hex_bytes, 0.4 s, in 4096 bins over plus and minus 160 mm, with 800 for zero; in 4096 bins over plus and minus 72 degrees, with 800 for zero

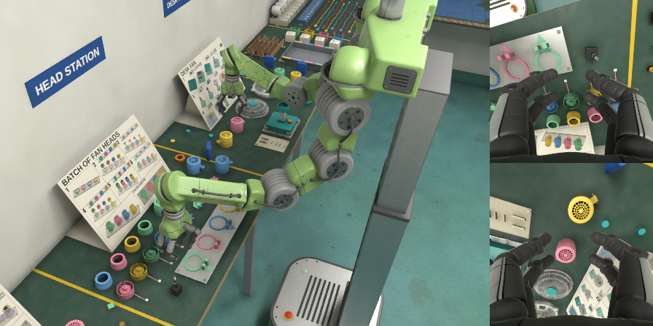R -28 1045 1606, 0 100 0, -100 0 6, 53, tips 18 -35 147, 18 35 147, -18 34 147, -18 -35 147. L -172 1053 858, 0 100 0, -61 0 -80, 38, tips 18 27 146, 18 -27 147, -18 -27 146, -18 27 146. Base. Camera 1197, 2 64 77, 100 -3 0

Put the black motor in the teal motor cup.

80180080080080080093E80080080080080080080080080080080080084992B8028048035E9B30800800800800800800800800800800800800800800800
